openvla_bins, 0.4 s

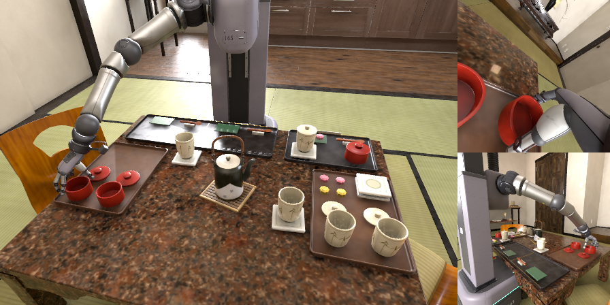R -498 104 943, 3 81 58, -70 43 -57, 81, tips 12 -11 103, 20 89 104, 5 89 105, -8 34 55. Base. Camera 996, -3 -81 -58

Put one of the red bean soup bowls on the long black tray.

128 128 128 128 128 128 243 128 131 129 128 124 129 128 123 128 128 128 128 128 128 128
